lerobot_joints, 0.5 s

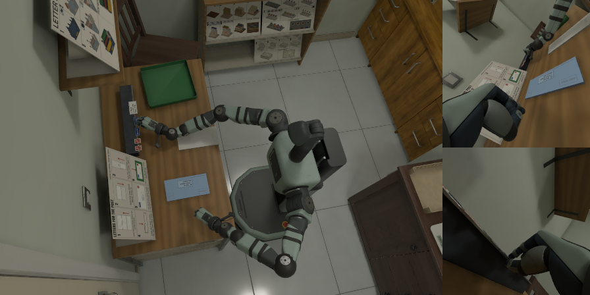R joints 68 33 86 46 -29 48 -94, 761 -412 875, 67 -46 -58, 47 -34 81, 0, tips 12 31 105, 14 45 106, 5 37 62, -8 33 56. L joints 128 56 41 119 11 3 -76, 514 137 925, 24 -24 -94, -65 68 -34, 0, tips 18 -37 68, 14 -40 105, 5 -37 63, -8 -34 55. Torso joints 652. Base. Camera 587 453 2589, -13 -35 -93, -98 19 7
{"right_j1.pos": 68.5, "right_j2.pos": 32.7, "right_j3.pos": 85.7, "right_j4.pos": 46.1, "right_j5.pos": -28.8, "right_j6.pos": 48.3, "right_j7.pos": -94.4, "right_grip.pos": 0, "right_thumb_x.pos": 12.5, "right_thumb_y.pos": 30.8, "right_thumb_z.pos": 105.2, "right_index_x.pos": 13.6, "right_index_y.pos": 45.4, "right_index_z.pos": 106.1, "right_middle_x.pos": 5.1, "right_middle_y.pos": 37.0, "right_middle_z.pos": 62.2, "right_ring_x.pos": -8.1, "right_ring_y.pos": 33.5, "right_ring_z.pos": 55.6, "left_j1.pos": 128.3, "left_j2.pos": 55.6, "left_j3.pos": 41.3, "left_j4.pos": 118.9, "left_j5.pos": 10.9, "left_j6.pos": 2.7, "left_j7.pos": -75.9, "left_grip.pos": 0, "left_thumb_x.pos": 18.0, "left_thumb_y.pos": -37.1, "left_thumb_z.pos": 67.6, "left_index_x.pos": 14.4, "left_index_y.pos": -40.3, "left_index_z.pos": 104.7, "left_middle_x.pos": 4.9, "left_middle_y.pos": -36.7, "left_middle_z.pos": 62.9, "left_ring_x.pos": -8.2, "left_ring_y.pos": -33.6, "left_ring_z.pos": 55.2, "t1.pos": 651.6, "forward.pos": 0.0, "left.pos": 0.0, "turn_left.pos": 0.0}

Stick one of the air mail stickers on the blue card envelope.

{"right_j1.pos": 68.6, "right_j2.pos": 32.6, "right_j3.pos": 85.8, "right_j4.pos": 45.7, "right_j5.pos": -28.5, "right_j6.pos": 48.1, "right_j7.pos": -94.3, "right_grip.pos": 0, "right_thumb_x.pos": 14.2, "right_thumb_y.pos": 42.8, "right_thumb_z.pos": 100.4, "right_index_x.pos": 16.3, "right_index_y.pos": 31.2, "right_index_z.pos": 100.1, "right_middle_x.pos": 5.1, "right_middle_y.pos": 37.0, "right_middle_z.pos": 59.2, "right_ring_x.pos": -8.1, "right_ring_y.pos": 33.5, "right_ring_z.pos": 52.6, "left_j1.pos": 128.2, "left_j2.pos": 55.6, "left_j3.pos": 41.3, "left_j4.pos": 118.8, "left_j5.pos": 10.9, "left_j6.pos": 2.6, "left_j7.pos": -75.9, "left_grip.pos": 0, "left_thumb_x.pos": 18.4, "left_thumb_y.pos": -37.3, "left_thumb_z.pos": 68.2, "left_index_x.pos": 14.3, "left_index_y.pos": -41.2, "left_index_z.pos": 104.9, "left_middle_x.pos": 5.1, "left_middle_y.pos": -36.8, "left_middle_z.pos": 62.7, "left_ring_x.pos": -8.2, "left_ring_y.pos": -33.6, "left_ring_z.pos": 55.1, "t1.pos": 651.6, "forward.pos": 0.1, "left.pos": -0.3, "turn_left.pos": 0.0}
